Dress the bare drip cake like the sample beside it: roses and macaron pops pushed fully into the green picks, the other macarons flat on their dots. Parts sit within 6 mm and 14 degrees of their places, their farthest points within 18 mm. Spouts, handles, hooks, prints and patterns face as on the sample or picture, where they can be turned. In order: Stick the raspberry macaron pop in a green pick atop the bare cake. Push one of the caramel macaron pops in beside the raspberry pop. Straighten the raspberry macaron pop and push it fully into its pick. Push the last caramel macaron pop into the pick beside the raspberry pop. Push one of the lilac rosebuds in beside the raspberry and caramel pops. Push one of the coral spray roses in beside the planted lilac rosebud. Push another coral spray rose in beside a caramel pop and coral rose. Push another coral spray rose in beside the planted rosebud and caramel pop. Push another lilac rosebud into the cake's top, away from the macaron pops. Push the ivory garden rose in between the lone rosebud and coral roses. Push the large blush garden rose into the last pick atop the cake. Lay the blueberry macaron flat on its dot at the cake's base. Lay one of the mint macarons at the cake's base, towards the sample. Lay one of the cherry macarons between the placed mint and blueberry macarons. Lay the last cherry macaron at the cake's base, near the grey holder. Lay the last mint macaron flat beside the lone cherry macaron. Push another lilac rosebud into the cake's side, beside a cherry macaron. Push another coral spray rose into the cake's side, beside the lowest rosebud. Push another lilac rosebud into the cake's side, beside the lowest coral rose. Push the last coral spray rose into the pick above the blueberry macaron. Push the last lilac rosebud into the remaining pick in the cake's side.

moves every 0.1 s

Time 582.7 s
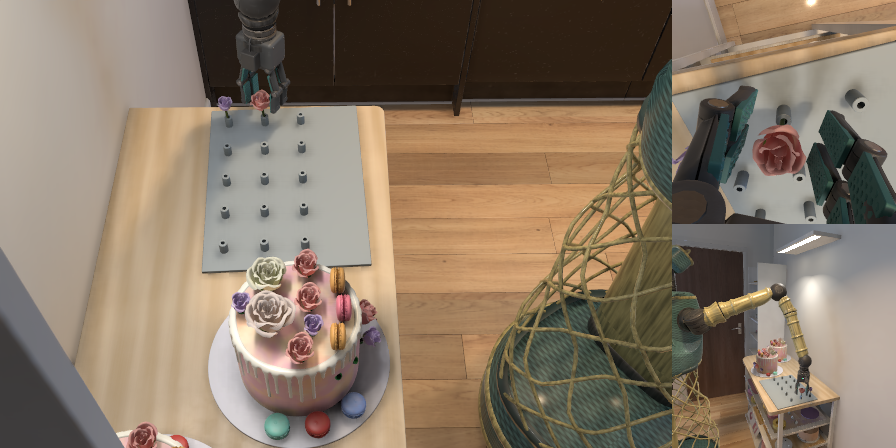C553 R465774535498600491589498455049e501611496

hold
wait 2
R500499499
R500499499500500500497
hold
R501500500
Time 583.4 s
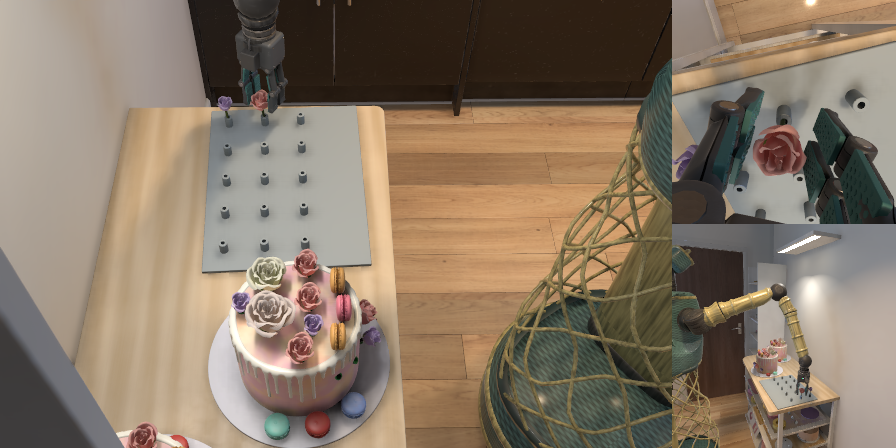C553 R465774535498600491589498455045e501611496

hold
hold
hold
R500495499
R500489499
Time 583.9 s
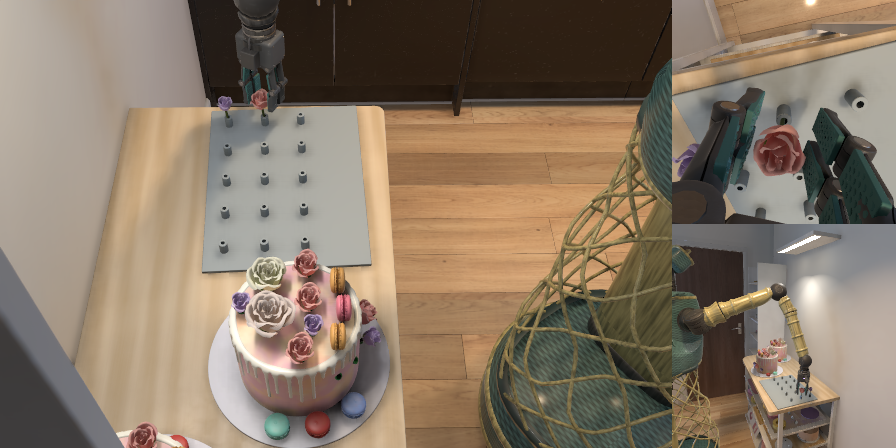C553 R465773535498600491589498455044e502610496

R500483499
R500481499e505488491
R500479499e505487489
R502480497e506486490
R507482490501500501500e508482490
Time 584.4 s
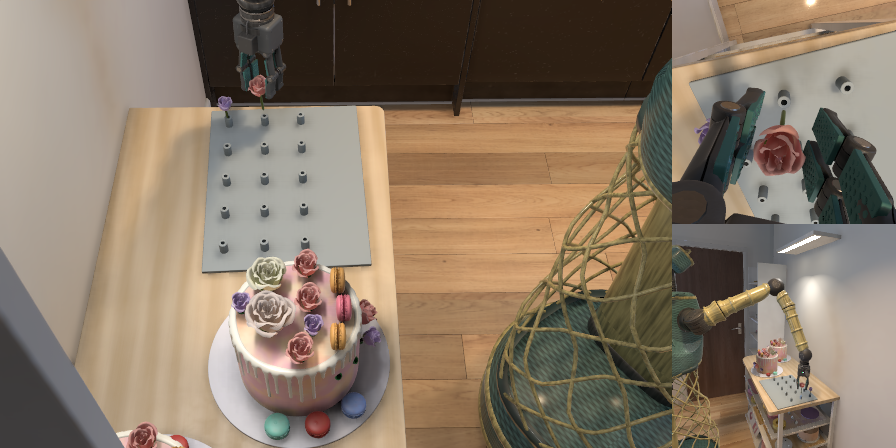C553 R465763534497600492589499455043e505603492

R514487480502500502500
R523491468504501503500
R530495459505501505500e516471502
R533497456505501505500
R533497457505501505500
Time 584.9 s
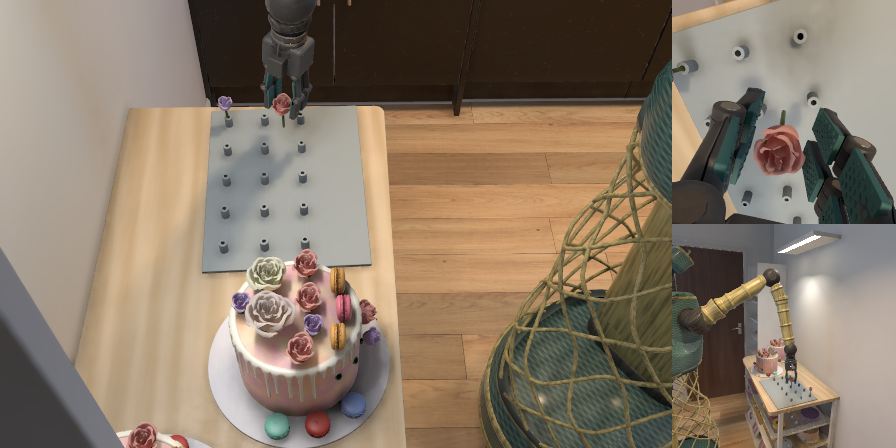C553 R478760517490600499588508453043e512589493

R533497457505501504500
R533497457505501504500e516496567
R532497457505500505500e509507556
R532497456505500505500e501513535
R532497456505501506500e495516515
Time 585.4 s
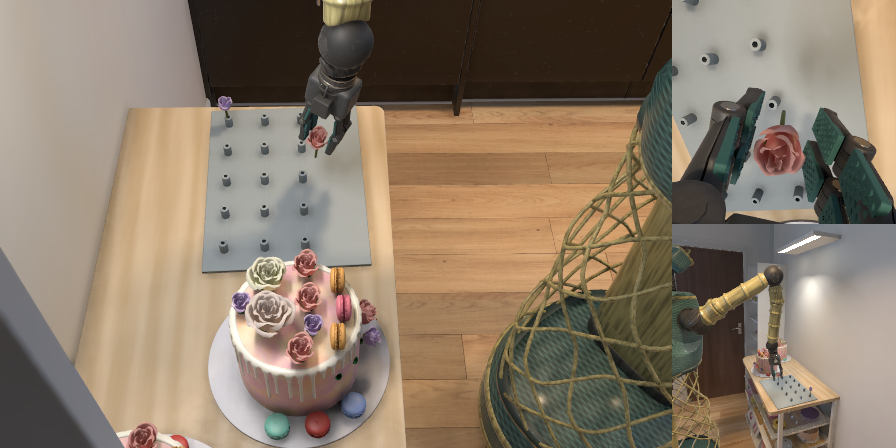C553 R498758491480597510586522454043e519588522

R533497456504501506500e490517501
R532497458504501506500e485518488
R533497458504501506500e482519477
R533498457503500507500e480519466
R532498457503500507500e480519455
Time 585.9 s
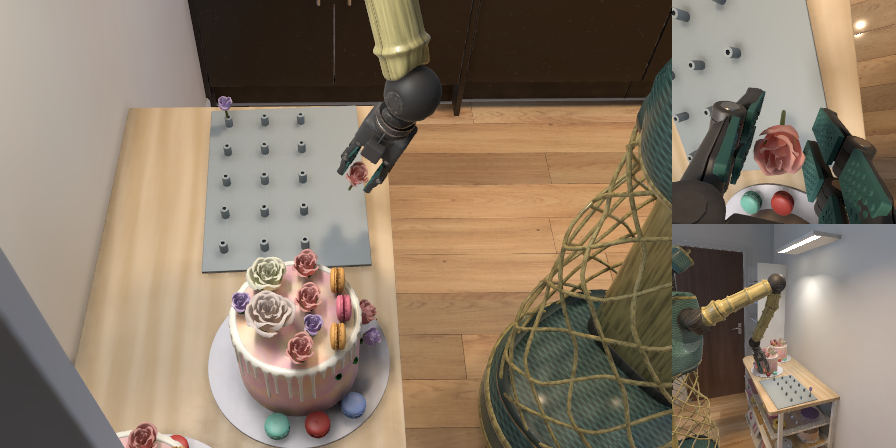C553 R514757470469593517582536455043e510597512

R532497457502500507500e482519447
R532497457502500508500e485519438
R529498455502501509500e488519430
R526498453501501509500e494519425
R521497450500500509500e501516425
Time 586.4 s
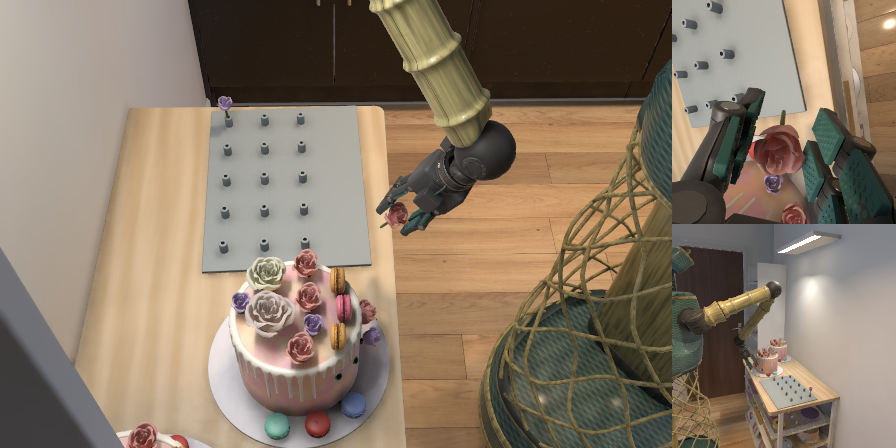C553 R531756443453585521574552456043e503607476

R516497449500500510500e507515426
R511498448500500511500e511513429
R506497446500500511500e515511435
R501497446500501511500e517509442
R498497446499501511500e520508446
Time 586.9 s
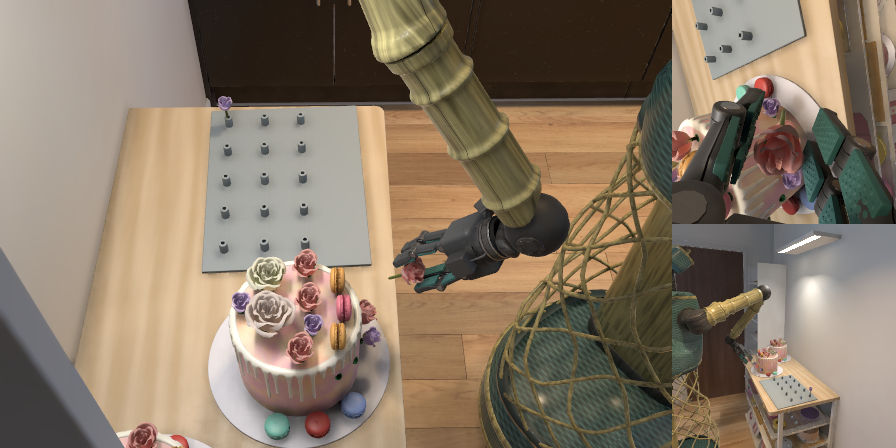C553 R535754413436574522561566456043e510613439

R498497446499500511500e521508450
R498497446499500511500e523509452
R497498446499501511500e524510455
R497501447499501511500e525514456
R497508454500500510500e522519460
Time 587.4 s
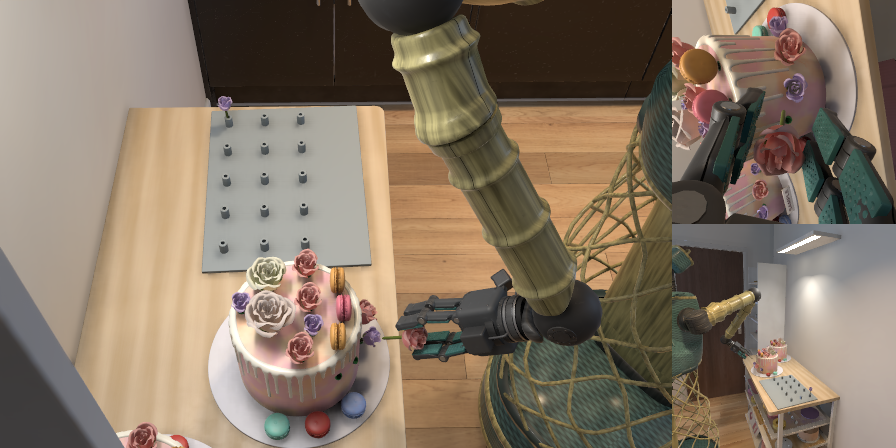C553 R534754384423559522545576454043e522619413

R496514465500500508500e518522467
R493514483500500505500e509518482
R491510498e500510496
R493505504e497504502
hold
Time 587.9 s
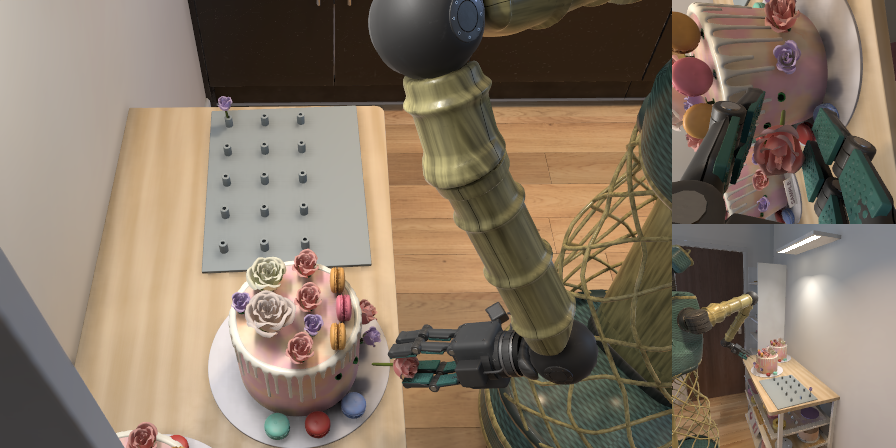C553 R531759378419554523540579454043e526626405

R500500500500500500500
hold
R499500501
R493503505501500501500
R488506507501501502500
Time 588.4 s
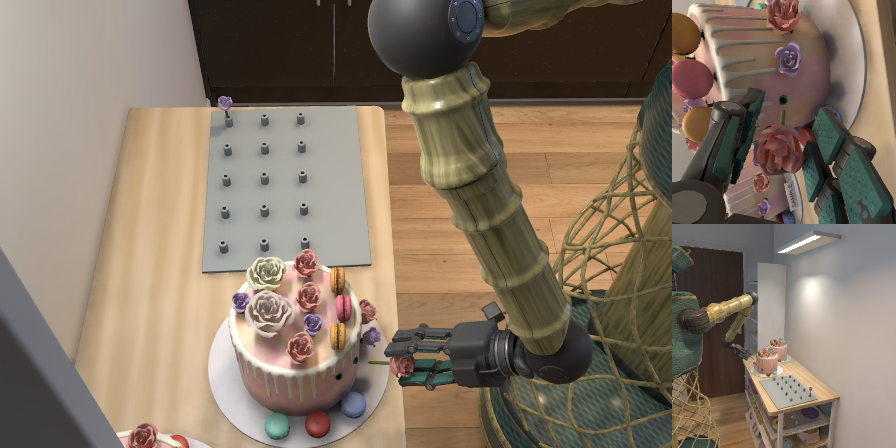C553 R530760379419554523540580455043e526627405

R487508506
R488508506
R491507505
R493506504
R495504503
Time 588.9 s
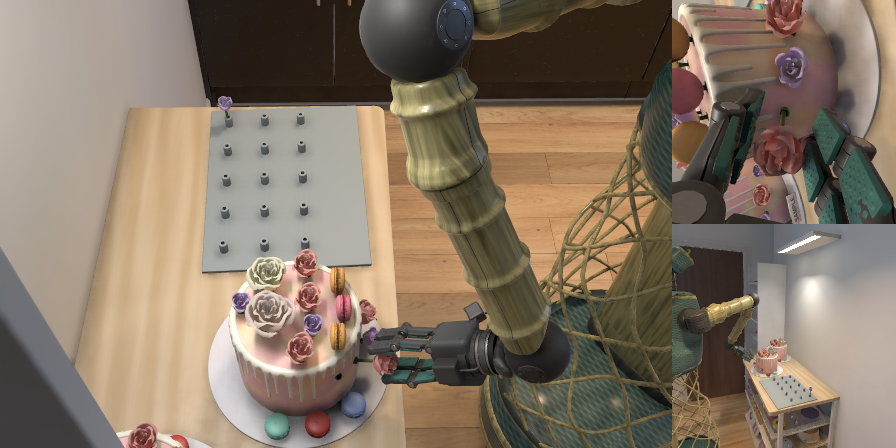C553 R524764382418553524538580455043e524629406

R496503502
R497502501
hold
hold
hold
R500500500500500500505
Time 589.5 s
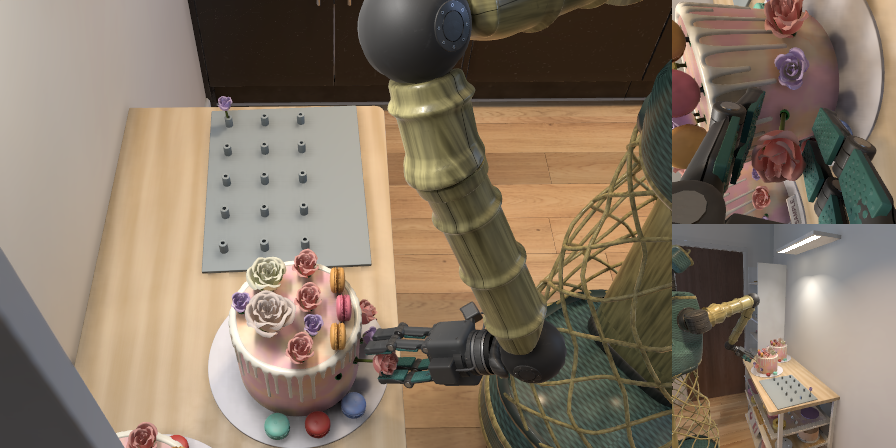C553 R523765382418553524538580455043e523630407

hold
hold
hold
R506496498501501499500
R514489494501503497500
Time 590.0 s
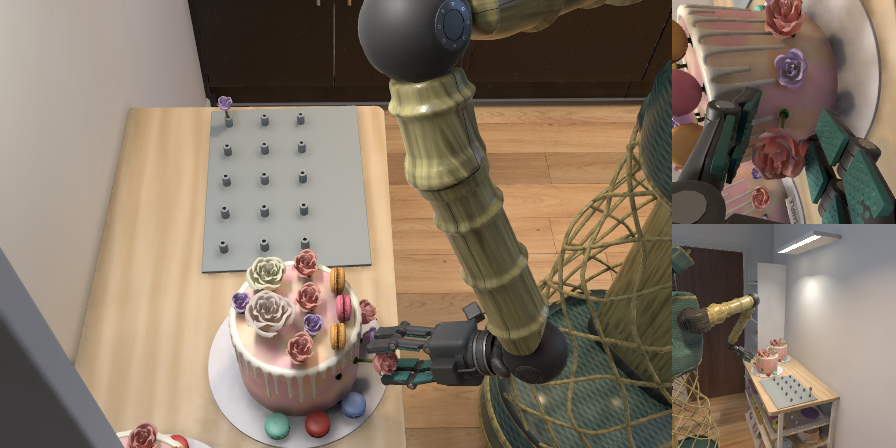C553 R524764381419554525539580455048e524629407

R516484488502505496500
R512484483503506495500e501493502
R505489485502505496500
R501495492501503498500
hold
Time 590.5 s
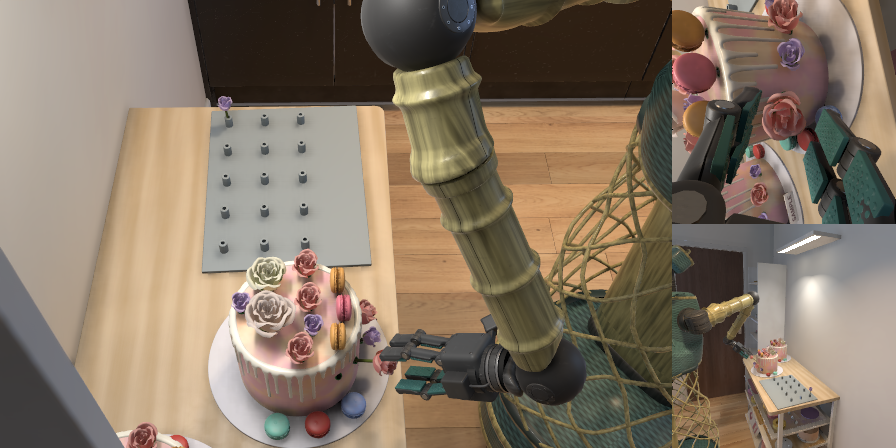C553 R528758375425558533540579454048e524626407

hold
R500499501500500500460
R500500500500500500460
R500500500500500500460
hold
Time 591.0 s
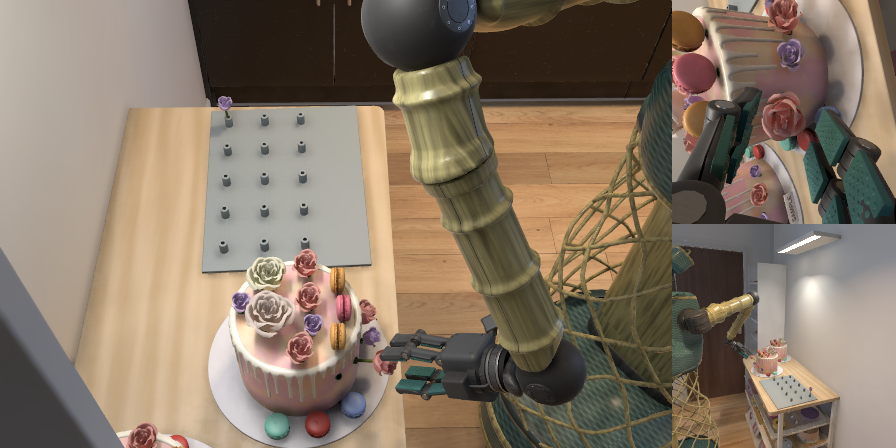C553 R529758375425558533540579454048e524626407

hold
hold
R500500500500500500475
hold
hold
hold
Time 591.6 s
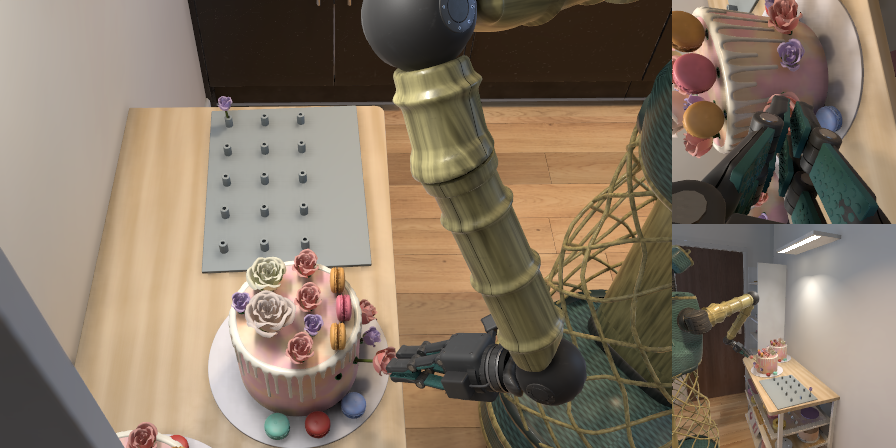C553 R529758375425558533540579454005e524626407

R496503502
R489508505
R485511507
R483513508
R484513507
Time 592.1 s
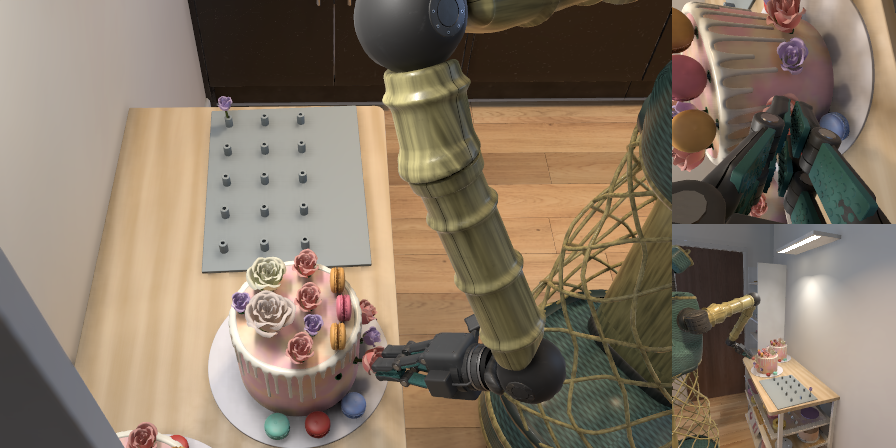C553 R523762378425558534540579454004e522628409

R487510506500500501500
R492506504
hold
hold
hold
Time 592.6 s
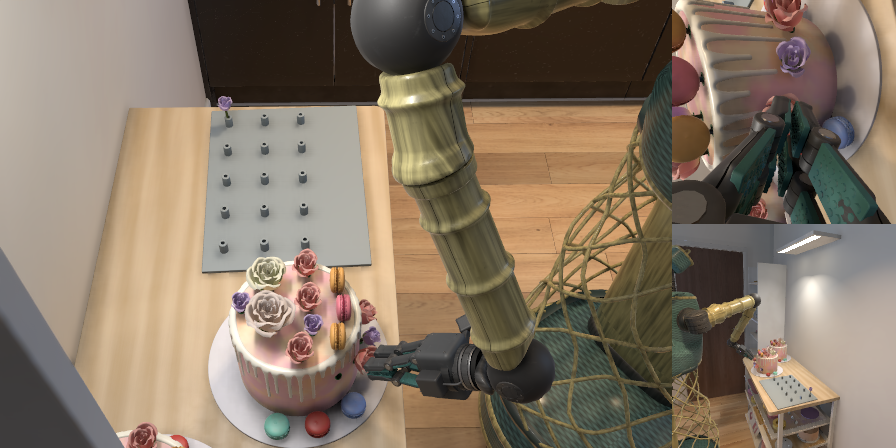C553 R521764379425557534540579454004e521630410

R501499500
R505496498
R506495497
hold
R500501500
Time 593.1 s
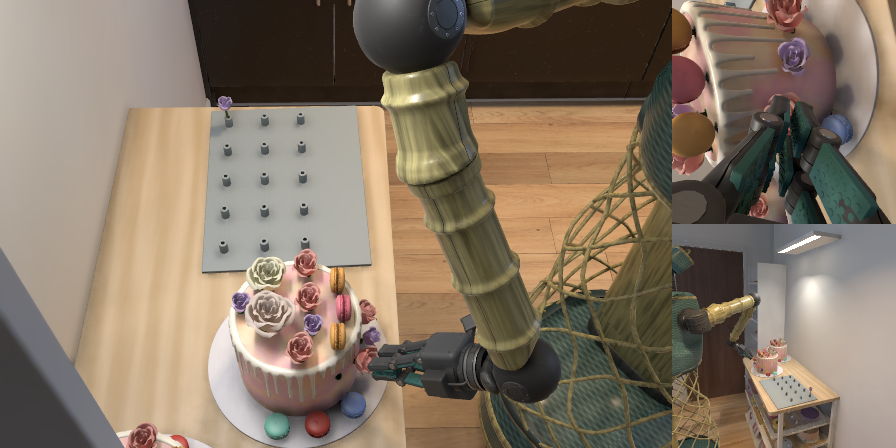C553 R522763378425557534540579454005e522629409

R495504502
R494505503
R495504503
R496503502
hold
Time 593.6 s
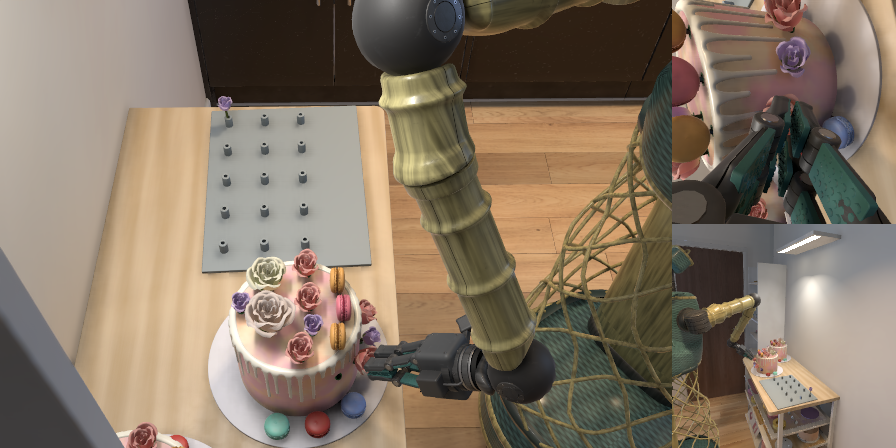C553 R521764379425557534540579454004e521630409

hold
hold
R502498499500500500510
R507492498
R510484500499499499500
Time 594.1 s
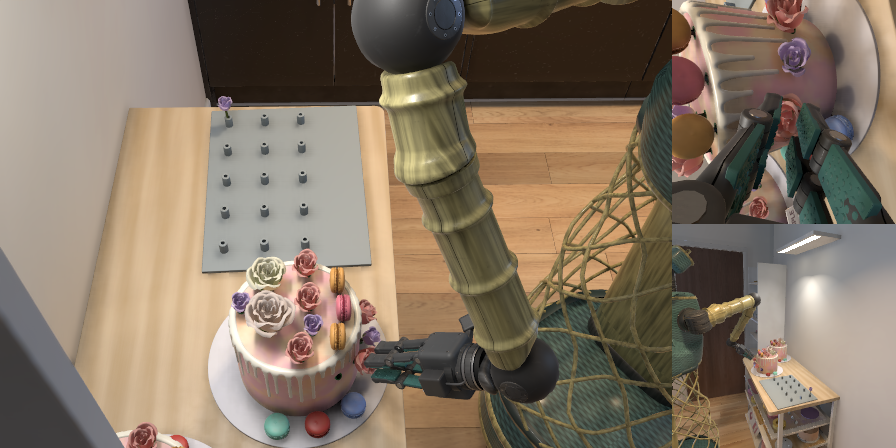C553 R522763379425557534540579454016e522629409

R509478506499499497527e496482513
R505479524498499495500e487477529
R499484543497499493500e481476542
R498491553497498492500e478479549
R498496554498498492500e479484549
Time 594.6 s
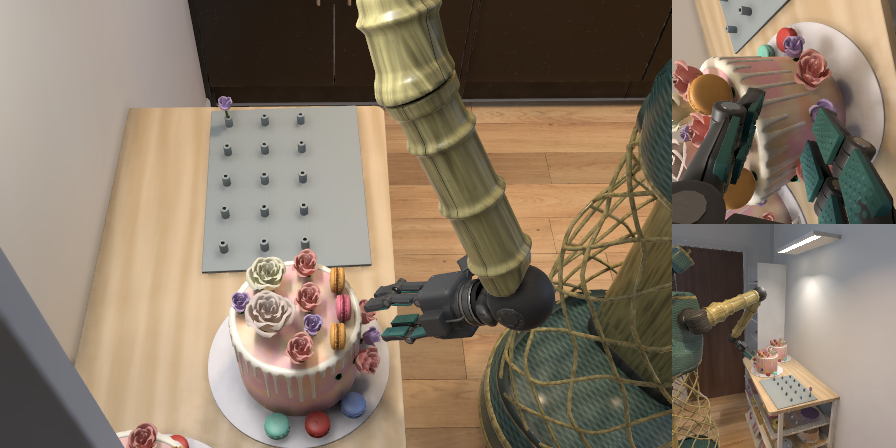C553 R523754398431567528550572452043e515617426

R499498553498499492500e481487551
R498499554497499493500e482488554
R498500554497499493500e483490556
R498500554498499492500e486490558
R498499553498499492500e489490562
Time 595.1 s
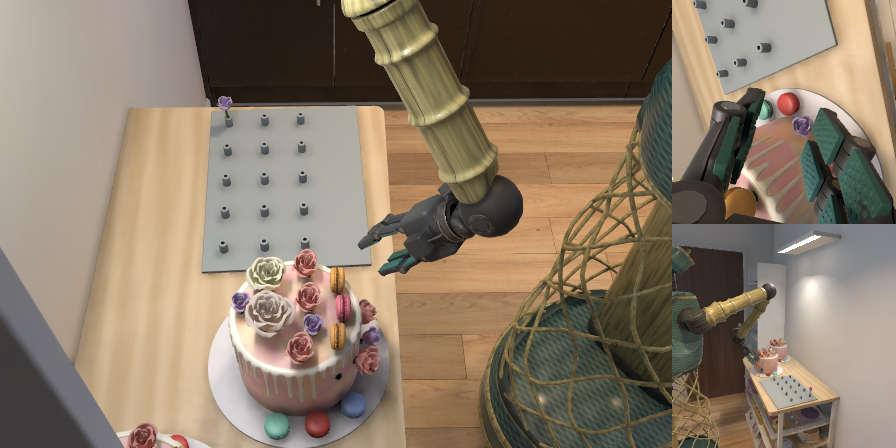C553 R522754424440576524560563450043e505610456

R498499553498499493500e491490567
R498499554498498493500
R497499554497498493500
R494499553497499493500e506489576
R490499551498499492500e513488579
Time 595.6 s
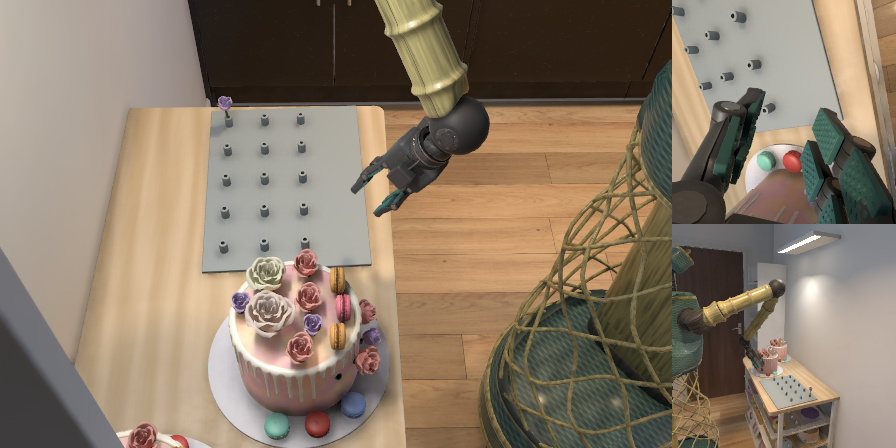C553 R519753457452586517571549449043e504605496

R485499549498498492500
R479499547497498493500
R471499543497498493500e528478556
R466499539497498492500e527476538
R461500536497498493500e522474517
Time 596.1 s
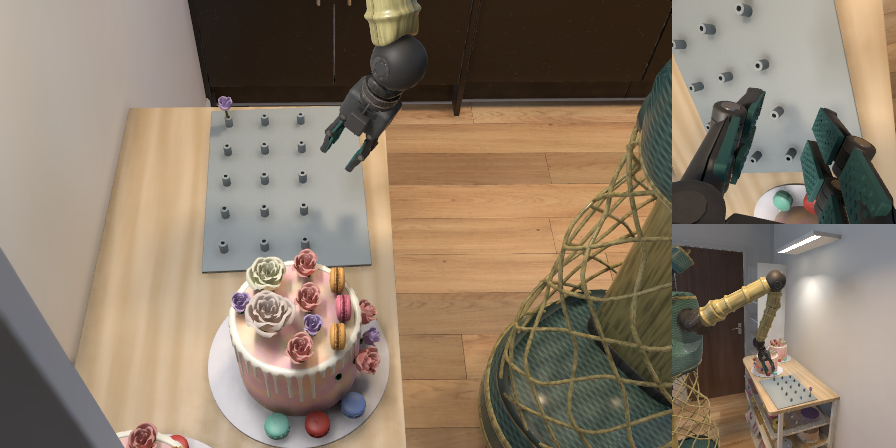C553 R504753481466593509579534449043e517594530

R459500533498498493500e516475499
R458499532498498493500
R458499532497499493500
R459500532497499493500
R459500531498498493500
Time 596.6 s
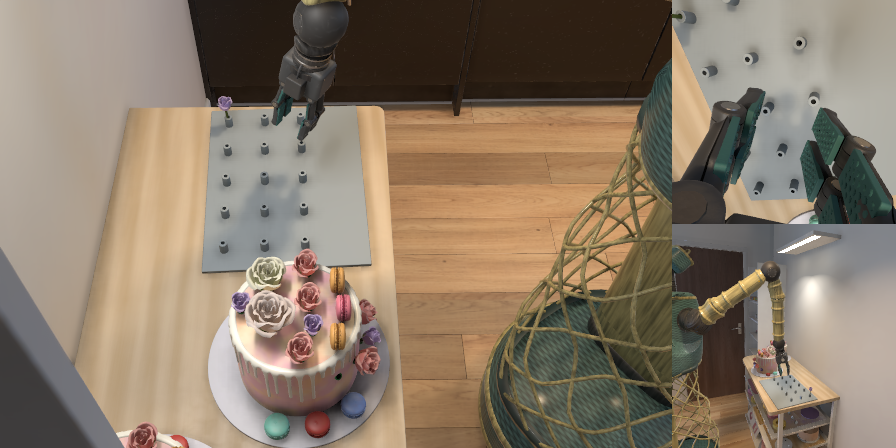C553 R484753498477597503584521450043e521582517

R461499529498498494500
R464499527497499495500e483513425
R465500529497499494500e481524439
R462500532497498493500e480532458
R459501534497498493500e480535477
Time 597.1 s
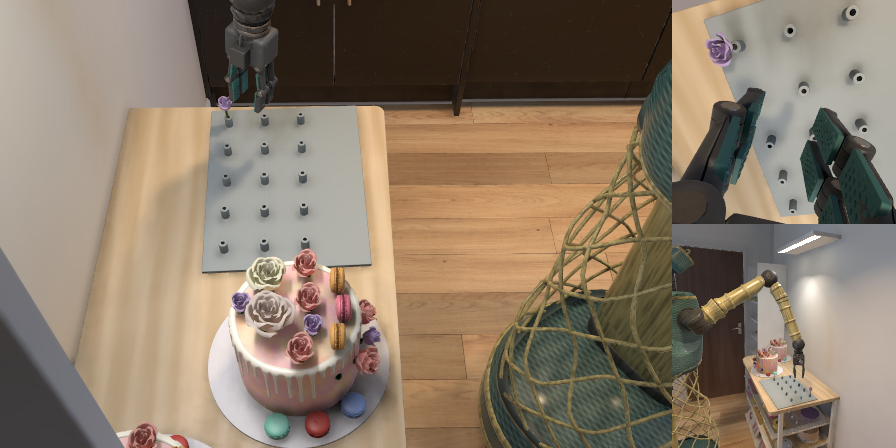C553 R460752516491599496588507453043e512590479

R459502534497498493500e480538493
R463507531497498494500e480539505
R469514526497499495500
R479517517498499496500
R492517507
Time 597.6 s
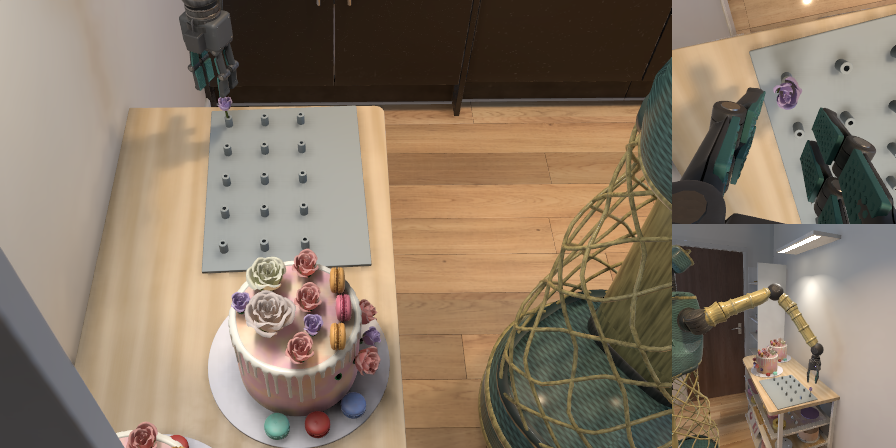C553 R443759529502600491589494456043e501611480

R499511499
R503504498
hold
hold
hold
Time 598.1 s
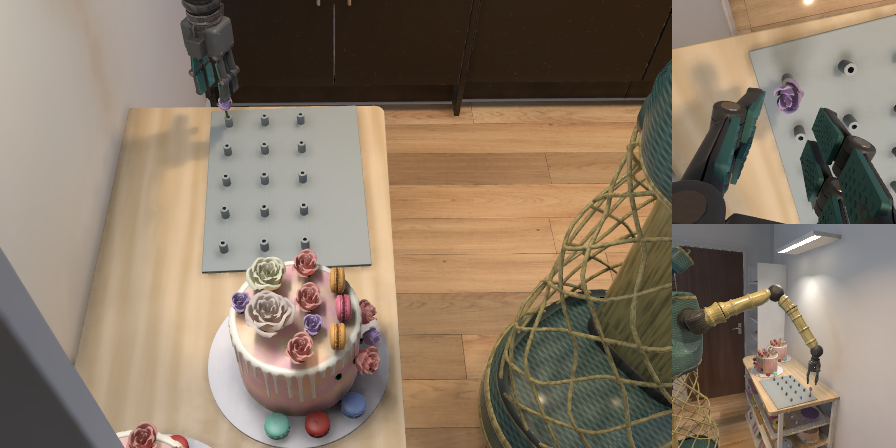C553 R443761528501600491589495456043e500613482

R500508499500501501500
R501516498501501502500e497508501
R502524496501500502500e495515502
R502528494500500502500e494519504
R502524497e495516504
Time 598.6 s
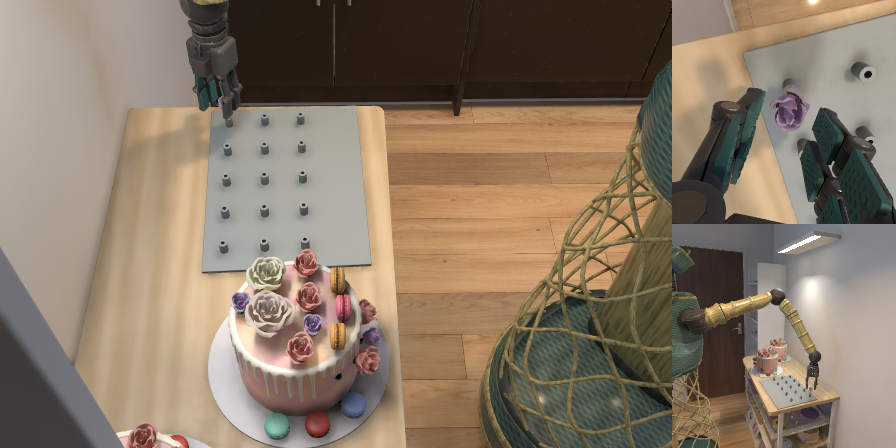C553 R444771527499600492589497455043e498619483

R501515498e497509504
R501507499
hold
R501498499
R501498499501500500492
